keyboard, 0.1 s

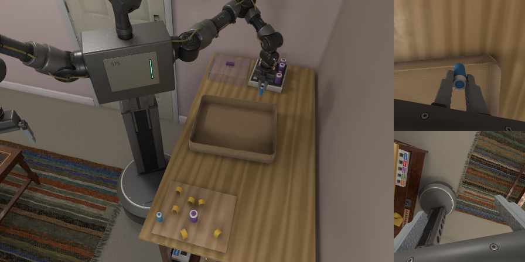R -592 724 576, 0 100 0, -96 0 -29, 110. L 366 1029 1220, 0 100 0, 87 0 -50, 19. Base. Camera 1194, 0 75 66, 100 -1 0

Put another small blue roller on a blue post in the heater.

R> w1 L> d8 w23 q2 x6
